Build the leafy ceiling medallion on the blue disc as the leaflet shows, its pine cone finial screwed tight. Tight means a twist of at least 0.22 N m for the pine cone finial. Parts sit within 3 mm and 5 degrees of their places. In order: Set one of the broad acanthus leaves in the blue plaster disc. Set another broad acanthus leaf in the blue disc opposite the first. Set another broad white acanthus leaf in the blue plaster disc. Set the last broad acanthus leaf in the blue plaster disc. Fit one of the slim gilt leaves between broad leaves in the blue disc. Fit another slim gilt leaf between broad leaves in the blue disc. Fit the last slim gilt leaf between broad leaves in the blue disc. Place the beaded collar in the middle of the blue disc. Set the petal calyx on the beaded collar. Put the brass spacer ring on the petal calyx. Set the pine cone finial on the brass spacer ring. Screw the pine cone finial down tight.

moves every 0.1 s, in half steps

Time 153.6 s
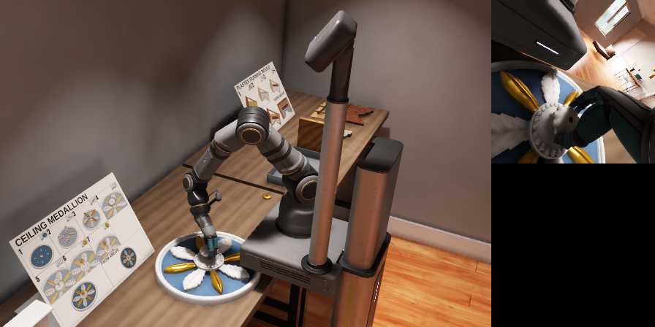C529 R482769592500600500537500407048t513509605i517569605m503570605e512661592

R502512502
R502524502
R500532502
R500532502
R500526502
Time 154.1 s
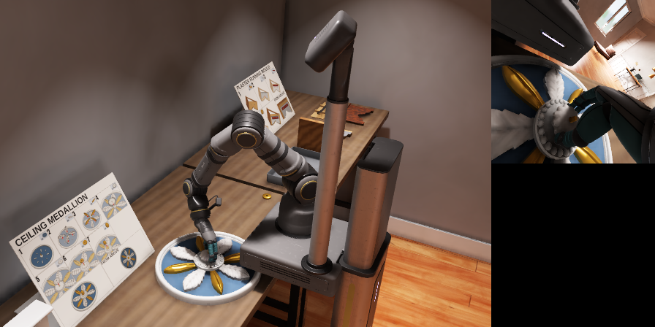C529 R482775592500600500537500407048t513509605i517569605m503570605e508664591

R500518502
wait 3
Rt500506500i500496500m500498500
R500500502t499500500i500500501m500499500
Rt500499500i500501500m500501500
R500496502t500498500i500502500m500502500
R500480502t500497500i500502500m500503500
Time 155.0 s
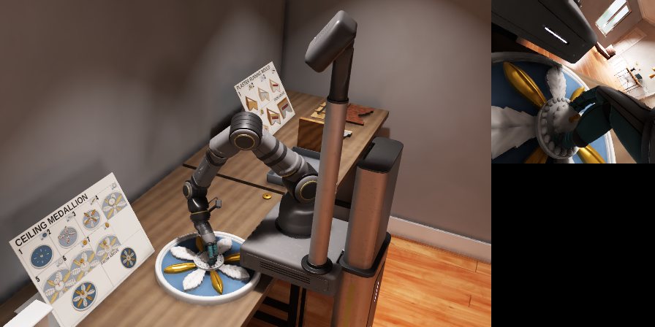C529 R482776592500600500537500407050t513508605i518571606m503570605e507665591

R501460504500502500500t500496500i500503500m500504500
R505434519500508500500t500494500i500505500m500506500
R509420542500514500500t500503500i500499500m500497500
R518432576500522500500m500495500
R526456603500528500500t500504500i500497500m500495500
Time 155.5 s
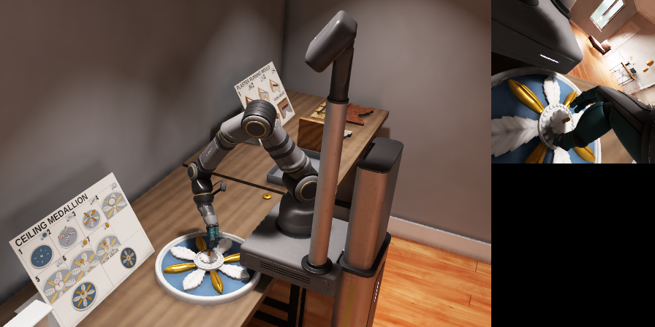C529 R484762600500600500528500404051t513508605i518572606m503570605e516657595

R531478621500532498500t500503500i500497500m500497500
R534492627500534498500m500499500
R538500628500534500500i500498500
R540506628500534500500t500502500i500500499m500499500
R544508627500532500500t500507499i500497499m500497499
